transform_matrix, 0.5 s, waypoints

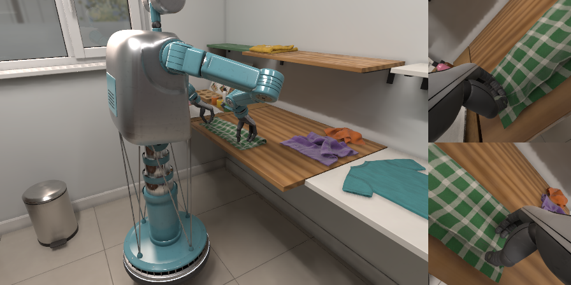R 392 -158 807, -21 0 -98, 98 0 -21, 43, tips 15 18 124, 21 75 125, 4 76 126. L 371 183 796, 0 0 -100, -100 0 0, 6, tips 17 -43 119, 20 -58 122, 4 -69 124. Base. Camera -309 -1120 1328, 44 80 -41, 87 -49 -2
right matrix: -0.003 0.979 -0.206 0.392 1.000 0.004 0.001 -0.158 0.001 -0.206 -0.979 0.807; gripper: 0.043; thumb: 0.015 0.018 0.124; index: 0.021 0.075 0.125; middle: 0.004 0.076 0.126
left matrix: 0.001 -1.000 -0.003 0.371 -1.000 -0.001 0.000 0.183 0.000 0.003 -1.000 0.796; gripper: 0.006; thumb: 0.017 -0.043 0.119; index: 0.020 -0.058 0.122; middle: 0.004 -0.069 0.124
base: 0.000 0.000 0.000

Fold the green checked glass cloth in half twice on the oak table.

right matrix: -0.004 0.978 -0.207 0.389 1.000 0.004 0.001 -0.158 0.002 -0.207 -0.978 0.807; index: 0.022 0.076 0.125
left matrix: 0.003 -1.000 -0.010 0.369 -1.000 -0.003 0.000 0.183 0.000 0.010 -1.000 0.796; gripper: 0.017; thumb: 0.015 -0.033 0.124; index: 0.021 -0.061 0.125; middle: 0.004 -0.068 0.124
